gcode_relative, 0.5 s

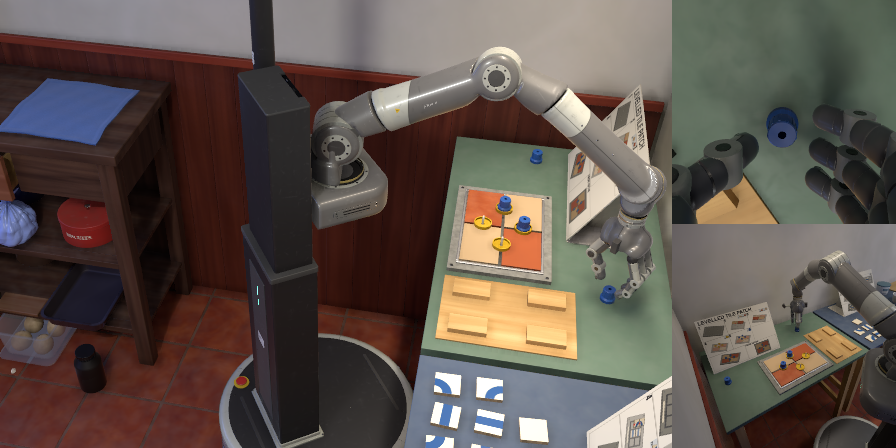R 594 -427 70, 0 0 -100, 41 -91 0, 42, tips 0 -34 176, 30 31 178, 0 31 178, -30 31 178. Base. Camera -595 -1476 1390, 31 71 -63, 92 -40 1

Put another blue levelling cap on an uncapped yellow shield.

G91 G1 X0.0 Y1.3 Z-32.0 A0.0 B0.0 C0.0 S41.6
